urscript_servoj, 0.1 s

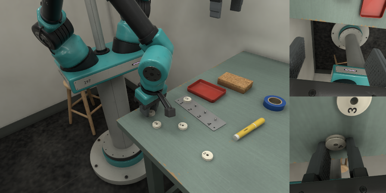R joints -20 50 110 -21 44 33, 533 -74 817, -26 -4 -96, 14 -99 0, 27. L joints -9 17 114 -24 56 24, 525 279 1062, 0 0 -100, 0 -100 0, 94. Camera 999 -349 1258, -71 40 -58, 55 83 -9
servoj([-0.3408, 0.8779, 1.9194, -0.3746, 0.7737, 0.5777]) # right
rq_move(182) # right
servoj([-0.1617, 0.2909, 1.9818, -0.4219, 0.9709, 0.4201]) # left
rq_move(0) # left

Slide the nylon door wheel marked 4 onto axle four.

servoj([-0.3490, 0.8653, 1.9098, -0.3617, 0.7954, 0.5704]) # right
rq_move(255) # right
